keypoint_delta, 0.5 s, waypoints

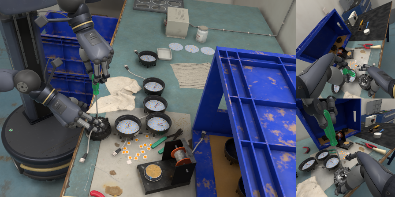R -128 656 624, 59 70 40, 56 0 -83, 96, tips 15 -12 123, 24 104 125, 7 106 126, -10 40 66, -21 39 59. L -111 494 621, 0 100 -1, -72 1 69, 11, tips 15 -34 124, 24 -58 125, 6 -61 125, -10 -43 56, -22 -41 51. Camera 743, 6 67 74, 100 -9 0

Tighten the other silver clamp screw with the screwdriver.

R508535506500500499500500499t500500500i500502500m500500500r500500500l500500499 L500504500507500493491500508t497474489i498512495m500514493r500501500l501501501
